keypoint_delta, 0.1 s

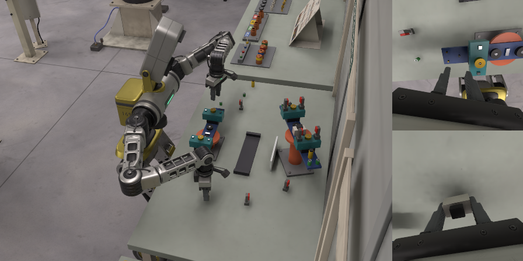R -28 1317 1166, 0 100 0, -5 0 -100, 50. L 30 1162 1629, -6 100 4, -58 0 -81, 31. Base. Camera 2206, -3 64 76, 100 5 0

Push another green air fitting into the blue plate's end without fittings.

R501453527494500490508500510 L518515559498500499490500504
